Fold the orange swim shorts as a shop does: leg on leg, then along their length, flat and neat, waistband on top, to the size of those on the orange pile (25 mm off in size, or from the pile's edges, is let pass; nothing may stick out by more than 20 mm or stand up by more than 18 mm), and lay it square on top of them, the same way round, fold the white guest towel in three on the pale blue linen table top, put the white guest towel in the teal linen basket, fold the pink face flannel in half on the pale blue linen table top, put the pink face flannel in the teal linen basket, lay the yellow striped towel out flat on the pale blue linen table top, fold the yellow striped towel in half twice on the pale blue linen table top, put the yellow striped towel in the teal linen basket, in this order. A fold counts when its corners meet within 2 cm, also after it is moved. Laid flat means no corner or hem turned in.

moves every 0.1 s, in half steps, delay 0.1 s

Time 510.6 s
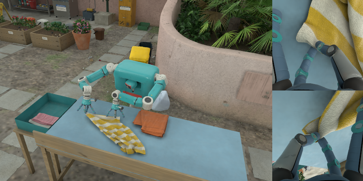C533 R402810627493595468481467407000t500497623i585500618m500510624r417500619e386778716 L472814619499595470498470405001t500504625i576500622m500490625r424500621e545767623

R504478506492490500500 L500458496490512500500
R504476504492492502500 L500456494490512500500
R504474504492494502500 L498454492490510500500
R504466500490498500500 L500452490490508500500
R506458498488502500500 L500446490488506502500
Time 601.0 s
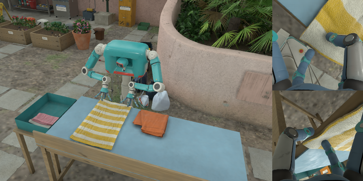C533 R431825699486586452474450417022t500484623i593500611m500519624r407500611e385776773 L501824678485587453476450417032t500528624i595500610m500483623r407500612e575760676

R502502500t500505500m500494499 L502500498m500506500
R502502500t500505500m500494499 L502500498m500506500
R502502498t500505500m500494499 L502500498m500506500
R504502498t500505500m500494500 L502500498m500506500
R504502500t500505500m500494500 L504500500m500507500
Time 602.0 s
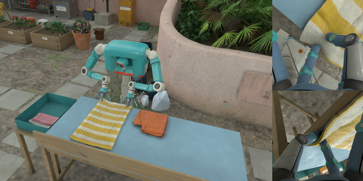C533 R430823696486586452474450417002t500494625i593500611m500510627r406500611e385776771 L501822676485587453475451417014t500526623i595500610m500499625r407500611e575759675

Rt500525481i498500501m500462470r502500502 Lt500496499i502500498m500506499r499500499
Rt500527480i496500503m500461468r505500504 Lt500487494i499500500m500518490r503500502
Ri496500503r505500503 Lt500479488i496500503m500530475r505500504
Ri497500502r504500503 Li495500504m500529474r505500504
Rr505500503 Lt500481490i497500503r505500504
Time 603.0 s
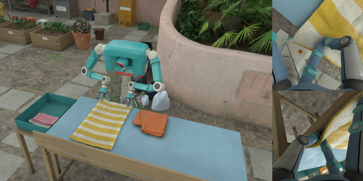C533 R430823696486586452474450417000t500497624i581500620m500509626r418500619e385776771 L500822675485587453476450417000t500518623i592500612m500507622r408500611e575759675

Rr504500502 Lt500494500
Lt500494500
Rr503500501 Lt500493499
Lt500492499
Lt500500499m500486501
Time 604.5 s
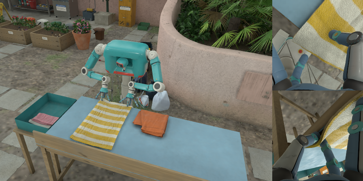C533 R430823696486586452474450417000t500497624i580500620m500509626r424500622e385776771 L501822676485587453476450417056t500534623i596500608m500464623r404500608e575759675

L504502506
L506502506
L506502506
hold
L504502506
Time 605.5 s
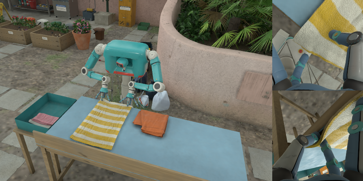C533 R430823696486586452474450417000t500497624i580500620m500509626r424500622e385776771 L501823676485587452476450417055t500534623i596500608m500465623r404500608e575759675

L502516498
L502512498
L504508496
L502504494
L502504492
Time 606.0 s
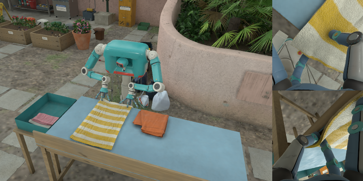C533 R430823696486586452474450417000t500497624i580500620m500509626r424500622e385776771 L501825675485586451476449417055t500534623i596500608m500465623r404500608e575760676

L500502490
L500502488
L500502488
L502502490
L502502496
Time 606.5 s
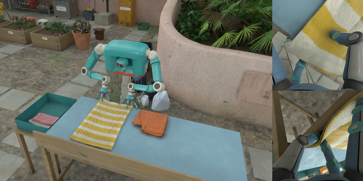C533 R430823696486586452474450417000t500497624i580500620m500509626r424500622e385776771 L500825671485586451476449417055t500534623i596500608m500465623r404500608e575759674

L502504500
hold
hold
hold
L504500506
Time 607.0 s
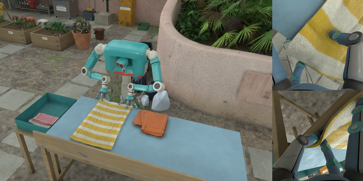C533 R430823696486586452474450417000t500497624i580500620m500509626r424500622e385776771 L499825670485586451476449417055t500534623i596500608m500465623r404500608e575758674

L504496506
hold
hold
hold
L506500508t500495500m500505500
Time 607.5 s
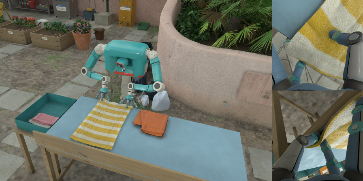C533 R430823696486586452474450417000t500497624i581500620m500509626r424500622e385776771 L499824670485586451476449417055t500534623i596500608m500465623r404500608e575758674

L506496510
L506494512t500495500m500505500
L506496510t500495500m500505500
L506498510t500495500m500505500
L506500508t500495500m500505500
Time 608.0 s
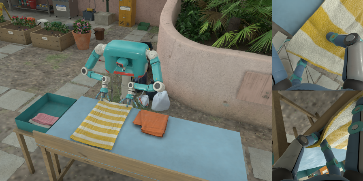C533 R430823696486586452474450417000t500497624i581500620m500509626r424500622e385776771 L500822672485586451476449417044t500528623i596500608m500471623r404500608e575758674

L504502508t500495500m500505500
L504502508t500495500m500505500
L504504510t500495500m500505500
Lt500495500m500505500
L506506508t500495500m500505500
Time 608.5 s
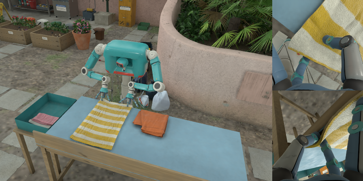C533 R430823696486586452474450417000t500497624i581500620m500509626r424500622e385776771 L500821673485586451476449417028t500520623i596500608m500478623r404500608e575758674

Lt500495500m500505500
L506506508t500495500m500505500
L506506508t500495500m500506500
L504508510t500495500m500506500
L504508510t500495500m500506500
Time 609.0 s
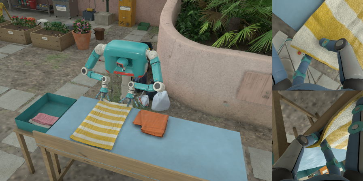C533 R430823696486586452474450417000t500497624i581500620m500509626r424500622e385776771 L500821674485586451476449417014t500512623i596500608m500485624r404500608e575758674

L506508508t500495500m500506500
L506508508t500495500m500506500
L506508508t500494499m500507499
L506508508t500493499m500509501
Lt500498499m500510500
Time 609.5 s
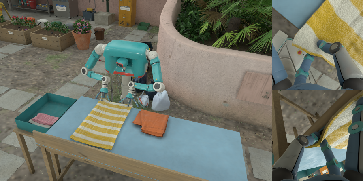C533 R430823696486586452474450417000t500497624i581500620m500509626r424500622e385776771 L501822675485586451476449418003t500507625i596500608m500491625r404500608e575759675

Lt500492496m500514495
Lt500482489i499500501m500527483r501500501
L504506504t500473482i497500503m500537471r503500503
Lt500471479i495500504m500539466r505500504
Li495500504r505500504
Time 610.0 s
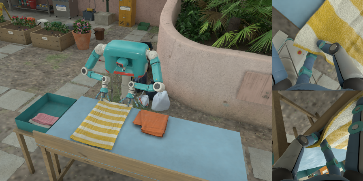C533 R430823696486586452474450417000t500497624i581500620m500509626r424500622e385776771 L501822675485586451476448418000t500506625i595500609m500494627r405500609e575759675

Lt500473480i495500504r505500504
Li495500504r505500504
Li494500504r506500504
R504502504e481488463 L504504506i494500504r506500504
R504500504e481488463 L504502504502502498500i494500503r506500504
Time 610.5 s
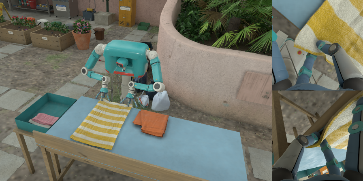C533 R430823696486586452474450417000t500497624i581500620m500509626r424500622e385776771 L501822675485586451476448418000t500506624i588500615m500495627r413500615e575759675

R504496504504498500500 L504498502i494500503r506500503
R504494504 L502494502502500498500i494500503r506500503
R504490502504498500500 L500490502504500498500r506500503
R502488502 L500488500506500498500i497500502r505500502
R502482502504498502500 L500484500506500498500i497500502
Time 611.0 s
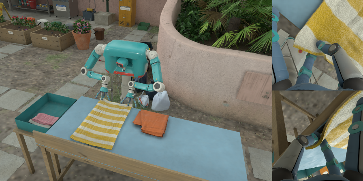C533 R430821696487588454474452416000t500497624i581500620m500509626r424500622e383775769 L500820675485587453476451416000t500505624i579500620m500495627r421500620e575758674

R502480504506498500500 L498480500504500498500i497500502r502500501
R500476502506498500500 L496478500506500496500
R500474502506498500500 L494476500506500496500
R500472502508500500500 L492472500508502498500
R498470502510500500500 L492470500510502498500
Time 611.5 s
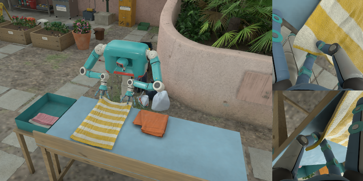C533 R429814695488590458474456414000t500497624i581500620m500509626r424500622e382774766 L499814674488590458475457413000t500505624i576500622m500495627r425500622e573755671

R494466500512498498500 L490466500510500496500
R490462500512498498500 L486464500510500496500
R486458500512498500500 L482460501512502496500m500538467
R484458503512498500500e469468455 L480456501512502496500
R484456501512500498500e469464457 L480452501510500496500e455472479
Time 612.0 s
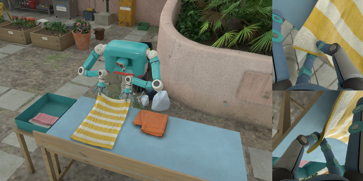C533 R426803695491594467473466410000t500497624i581500620m500509626r424500622e379771759 L494803673490594468474467409000t500505624i576500622m500495627r425500622e569749666

R482452501512500498500e471464457 L480452503510500496500
R484452503514498500500e465456453 L480452503512500496500
R486452502514498500500e458446449 L480452501512502496500
R488452500512500498500e456440449 L484452501512502496500
R490452500512500498500e459436453 L486450502510500496500
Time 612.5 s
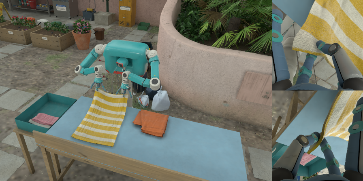C533 R419790694494597478472477407000t500497624i582500620m500509626r424500622e372763750 L488790672493597479472477407000t500505624i576500622m500495626r425500622e563743662

R494450502510500500500e463434457 L488450502508500496500
R498450502508500500500e465434465 L490452502506500496500e463452479
R498452502508498500500e465434469 L492452502506500498500e465440479
R498450502508498498500e467430475 L492450502506500498500e467442481
R500448502508500498500e469430481 L492450502506500498500e468444485
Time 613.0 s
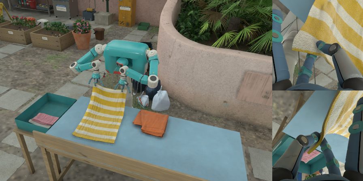C533 R416776693496599485471485405000t500497624i582500620m500509626r424500622e364748740 L485776672495599486472485405000t500505624i575500622m500495626r425500622e557732658

R500448502506500500500e471430483 L490448504504500498500e468440487
R500448502506500500500e474430489 L492446508504502498500e468448491
R500446502508500498500e478430493 L492446510506502498500e468458495
R502444502e480432497 L494446508506502498500e472452495
R502444502506500498500e484436499 L494446508504502500500e474444497
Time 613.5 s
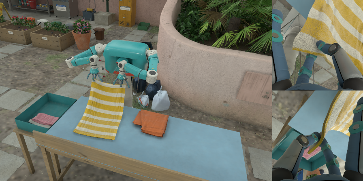C533 R413761693497600491471490405000t500497624i582500620m500509626r424500622e358729734 L482761671497600491472491405000t500505624i575500622m500495626r425500622e553718654

R502442502506498498500e488438500 L494444510504502500500e474450499
R504442500506498498500e490442500 L496444510506502498500e474462503
R506444500506500498500e494446500 L498446510506504498500e476462503
R506446500506500498500e496450502 L500448510504504500500e480454503
R506448502506500498500e498458502 L500452512504504500500e476462505
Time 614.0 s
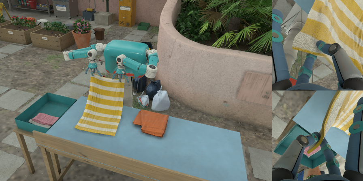C533 R411746692499600495471495404000t500497624i582500619m500509626r424500622e354710733 L480746670499600496471496404000t500505624i575500622m500495626r425500622e551704653

R506452502e500466502 L500458512e476478505
R508460502502500500500e500472502 L502464512502504498500e474486505
R508466502504500500500e502478500 L504470512502504498500e472476507
R510470502e502492496 L504474514502504500500e476474507
R510474502502500498500 L505480516502504500500e480486505
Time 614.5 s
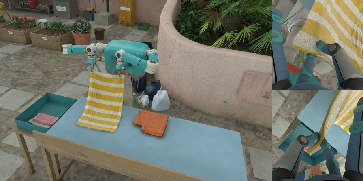C533 R410735692499600499471499404000t500497624i582500619m500509626r424500622e354696735 L479735670500600499471499404000t500505624i575500622m500495626r425500622e551693654

R510484502 L504490514e474496505
Le472508503
hold
R512496502 L507502516
hold
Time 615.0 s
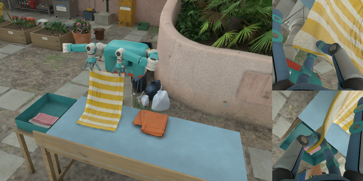C533 R409732692500600500471500404000t500497624i582500619m500509626r424500622e354694735 L479732670500600500471500404000t500505624i575500622m500495626r425500622e551689655

hold
R512494502
R514492502 L504500514
hold
R512494502
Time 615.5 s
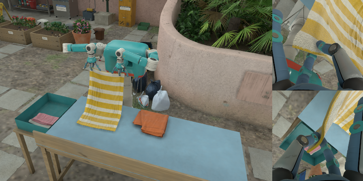C533 R410732692500600500471500404000t500497624i583500619m500509626r424500622e355694734 L479732670500600500471500404000t500505624i575500622m500495626r425500622e551689655

L507500516
hold
hold
hold
hold
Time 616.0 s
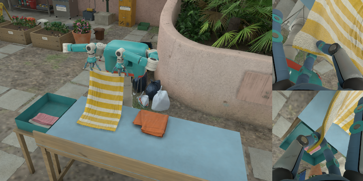C533 R410732692500600500471500404000t500497624i583500619m500509626r424500622e355694734 L479732670500600500471500404000t500505624i575500622m500495626r425500622e551689655

hold
hold
hold
R512490502 L507496518
R514486502500498498500e504506492 L511490518500502500500
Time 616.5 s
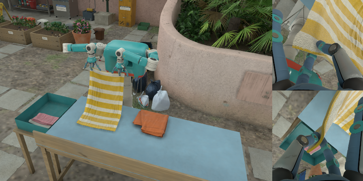C533 R410732692500600500471500404000t500497624i583500619m500509626r424500622e355694734 L479732670500600500471500404000t500505624i575500622m500495626r425500622e551689655

R518480499502496498500e504498490 L513484520502500500500
R518476499502496498500e506498488 L515482522502500500500
R518474499502496500500e507498484 L517480521502500500500
R518474501502496500500e507500484 L517480521502500498500
R518478501502496498500e506500488 L513484520502500500500
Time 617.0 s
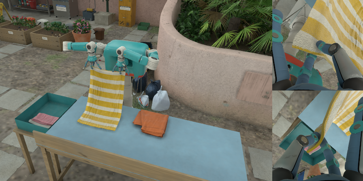C533 R411727691500600502473502404000t500497624i583500619m500509626r424500622e356688733 L481728671500600502474502403000t500505624i575500622m500495626r425500622e553687655

R516484501502496498500e504504490 L511488518502502500500
R512488500e502514488 L509494516
R512494502
hold
hold
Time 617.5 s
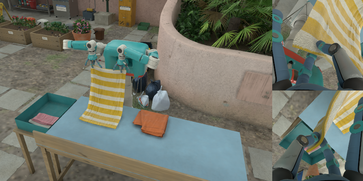C533 R412724691501600503475503403000t500497624i583500619m500509626r424500622e357685733 L482725672501600503475504403000t500505624i575500622m500495626r425500622e554685655

hold
hold
hold
B507500500
B521500500
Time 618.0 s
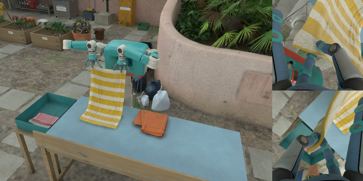C533 R412725691501600503475503403000t500497624i583500619m500509626r424500622e357685733 L482725672501600503475504403000t500505624i575500622m500495626r425500622e554685655

B536500500
B546500500
B549500500
L474492515500498500500 B545500500
L477492517500496500500 B535500500
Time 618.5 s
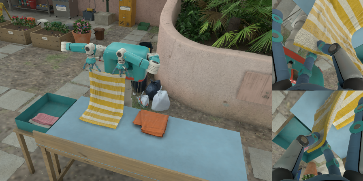C533 R411724670500600504476504403000t500497624i583500619m500509626r424500622e351685716 L481726652500600504474504403000t500505624i575500622m500495626r425500622e546685637

R508494508 B520500500
hold
L502496512498500500500
hold
R506496496
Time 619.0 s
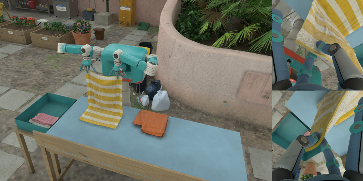C533 R406724664501600503475503403000t500497624i583500619m500509626r424500622e349685708 L475725645501600503476503403000t500505624i575500622m500495626r425500622e543685628

hold
hold
hold
R504498506
hold
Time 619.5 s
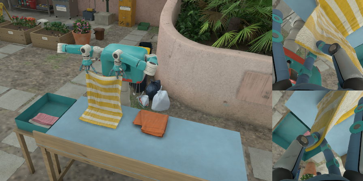C533 R406724663501600503475503403000t500497624i583500619m500509626r424500622e349685707 L475725644501600503476503403000t500505624i575500622m500495626r425500622e544685628

R504502504500500500500 L506502504
hold
R504502506 L502504506
R506508504e511538462 L500512506e492546494
R508522502e511556460 L500526506e490568492
